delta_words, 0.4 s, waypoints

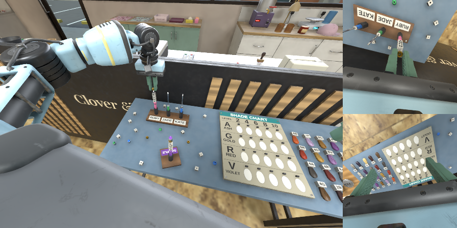R 384 207 116, 1 100 0, -92 0 38, 110. L -85 347 488, 0 100 0, -99 0 16, 13. Base. Head 22 47. Camera 1387, 0 73 68, 100 0 0

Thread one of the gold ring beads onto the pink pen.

R right 0 L down 8 close 3 B500500500
